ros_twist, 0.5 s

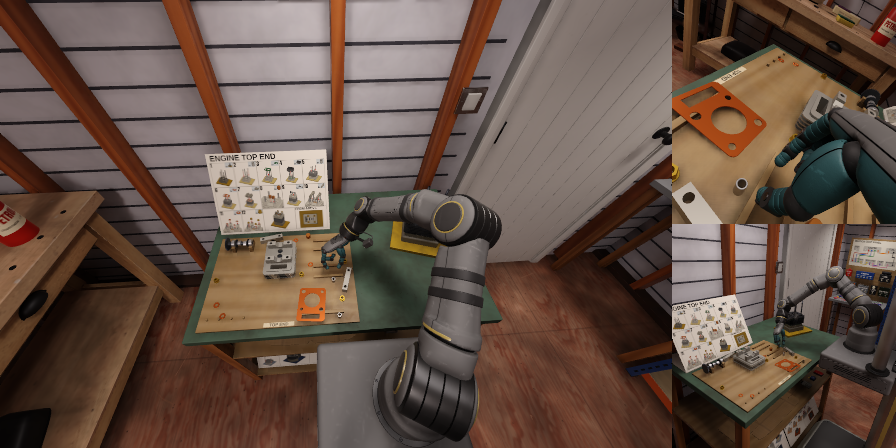R 419 138 68, -34 0 -94, -1 100 0, 13, tips 12 21 104, 13 58 105, 5 36 63. Base. Camera 18 154 744, 65 -4 -76, -6 -100 0

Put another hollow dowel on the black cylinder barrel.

twist: {linear: {x: -0.030, y: -0.001, z: -0.039}, angular: {x: 0.00, y: 0.00, z: -0.02}}
gripper: {position: 0.014}
thumb: {thumb_x: 0.000, thumb_y: 0.000, thumb_z: 0.000}
index: {index_x: 0.000, index_y: 0.000, index_z: 0.000}
middle: {middle_x: 0.000, middle_y: 0.000, middle_z: 0.000}
cmd_vel: {linear: {x: 0.000, y: 0.000}, angular: {z: 0.000}}
